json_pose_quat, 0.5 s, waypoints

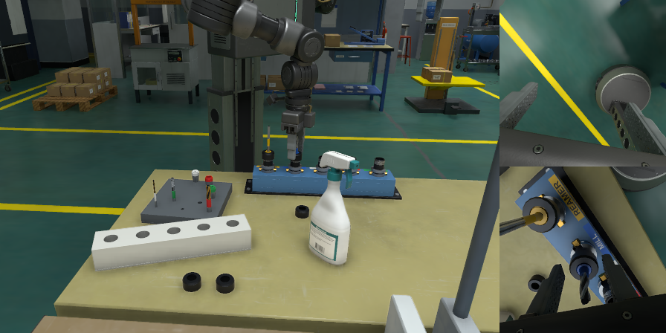R 467 -221 118, 0 0 -100, -42 91 0, 48. L 376 510 441, 0 0 -100, 0 -100 0, 110. Base. Camera 1182 -932 503, -73 56 -39, 61 79 0
{"right": {"position": [0.467, -0.221, 0.118], "rotation": [0.000, -0.215, 0.977, 0.002], "gripper": 0.048}, "left": {"position": [0.376, 0.510, 0.441], "rotation": [0.000, 1.000, 0.000, 0.000], "gripper": 0.110}, "base": [0.000, 0.000, 0.000]}

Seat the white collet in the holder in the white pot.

{"right": {"position": [0.453, -0.238, 0.216], "rotation": [0.002, -0.566, 0.824, 0.002], "gripper": 0.034}, "left": {"position": [0.375, 0.510, 0.441]}}
